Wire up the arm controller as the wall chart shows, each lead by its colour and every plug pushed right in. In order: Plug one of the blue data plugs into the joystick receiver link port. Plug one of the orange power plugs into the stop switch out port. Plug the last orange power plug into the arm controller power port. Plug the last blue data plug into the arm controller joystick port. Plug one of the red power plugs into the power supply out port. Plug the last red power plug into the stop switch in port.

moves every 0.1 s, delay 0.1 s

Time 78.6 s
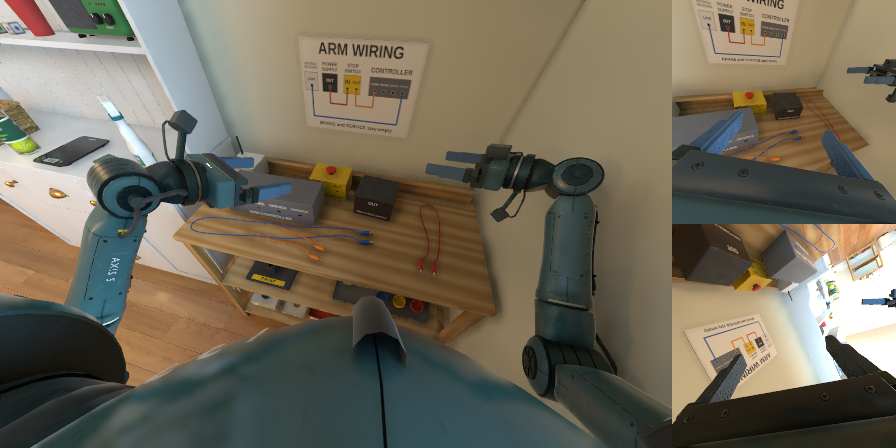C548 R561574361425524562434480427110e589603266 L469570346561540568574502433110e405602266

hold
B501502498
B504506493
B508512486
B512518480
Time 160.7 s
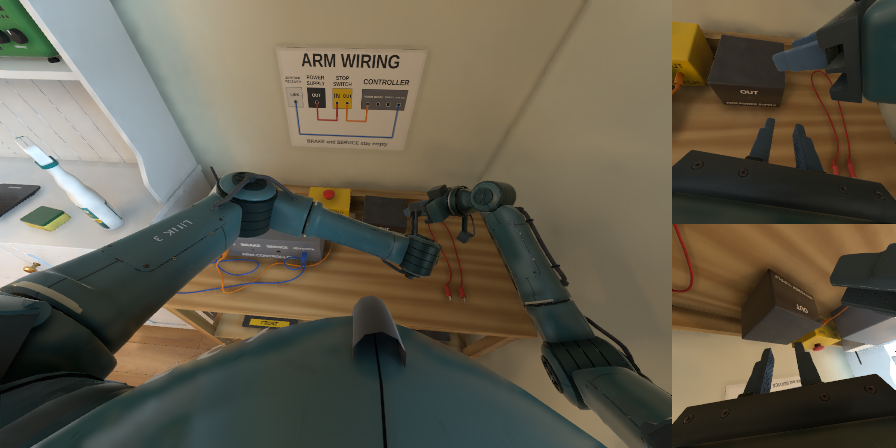C548 R557617366454571554423500436030e595600266 L552625344524571567594500466027e468563316

hold
hold
R501501499500498499500 L498500506500502500503
R502502496500495497500 L496500515500503500500
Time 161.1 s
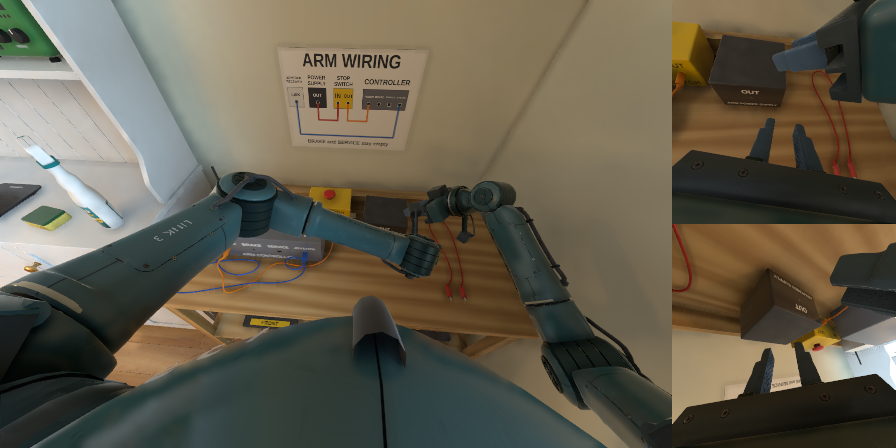C548 R557617366454571554424500436030e595600266 L552625344524571566594500466028e468563316

R504505493499491494500 L492499528500506500500
R505507491499488492500 L490499538499510500500
R506508490499485490500 L487499547499512500500
R506508489499484490500 L487498549500512500500
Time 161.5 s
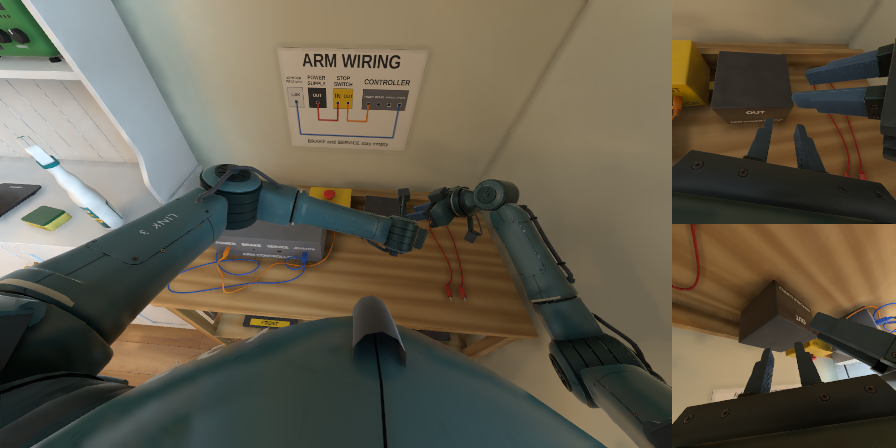C548 R559619363454575547434506425030e597598266 L549624357531571563590500456030e462561319

R507508488499484489500 L487498550500512500500e487488505
R508508488499484489500 L487499549499512500500
R508508488499484490500 L487498549499512500500
R507509489499484491500 L488499545500511500500
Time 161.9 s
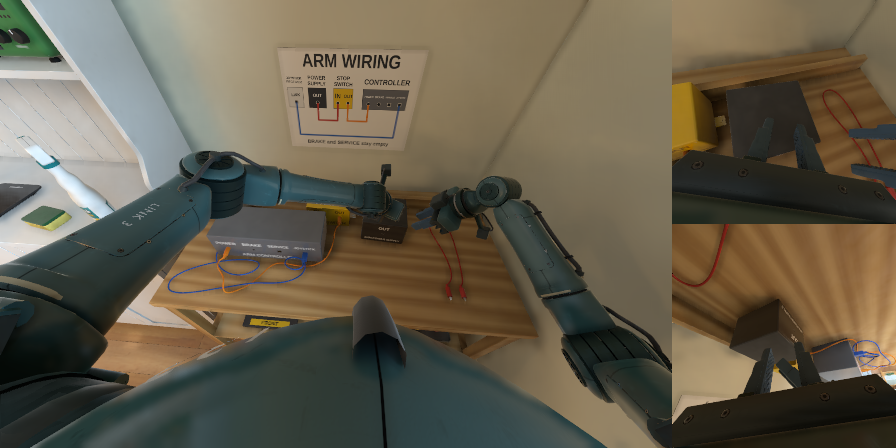C548 R562623358457583535454513412030e600595268 L543624378541572556581500441030e456557321

R507508489498483491500 L490497539501510500500
R508508488498483492500 L492498530500508500500
R507508488498482493500 L494499520500505500500
R507508488498482493500 L496500512500503500500
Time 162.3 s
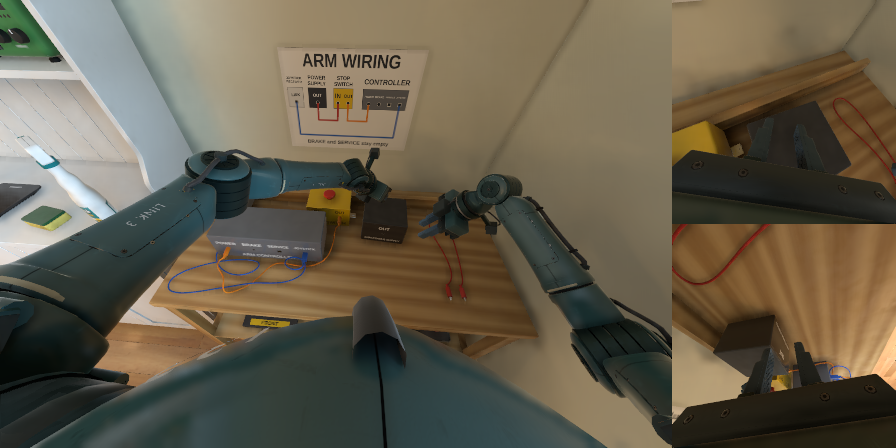C548 R565626353459589523479515403030e603592269 L539623393548572550573500431030e458557320

R507507488498482494500 L499500505
R507507488498482494500
R508508488498482494500
R508508488497482494500
